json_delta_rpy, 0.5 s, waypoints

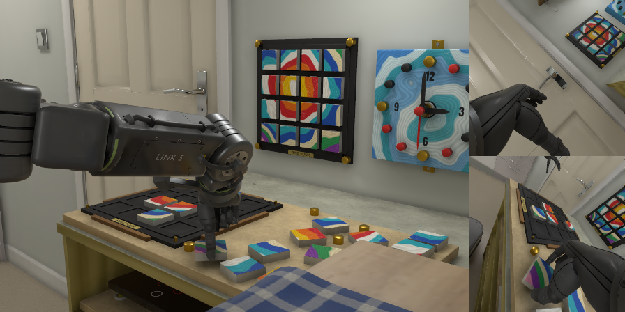R 432 -369 43, 0 0 -100, 48 87 0, 30, tips 12 9 104, 13 66 105, 5 37 58, -8 34 52, -18 33 47. L 500 379 130, 71 0 -71, -71 0 -71, 81, tips 13 10 103, 18 -89 104, 3 -90 105, -11 -90 102, -24 -88 86. Base. Camera 68 -1014 344, 52 83 -21, 84 -54 -1

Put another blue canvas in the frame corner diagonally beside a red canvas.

{"right": {"position": {"x": -9.9, "y": 77.5, "z": 40.0}, "rotation": {"roll": -0.3, "pitch": -0.2, "yaw": -11.1}, "grip": 0.19, "thumb": {"thumb_x": 0.4, "thumb_y": 13.1, "thumb_z": -1.1}, "index": {"index_x": 0.9, "index_y": -12.4, "index_z": -1.9}, "middle": {"middle_x": 0.0, "middle_y": 0.0, "middle_z": -3.6}, "ring": {"ring_x": -1.0, "ring_y": -0.1, "ring_z": -3.2}, "little": {"little_x": 0.0, "little_y": 1.0, "little_z": -3.2}}, "left": {"position": {"x": 0.4, "y": 0.6, "z": -0.3}}, "base": {"forward": 0.0, "left": 0.3, "turn_left": 0.0}}
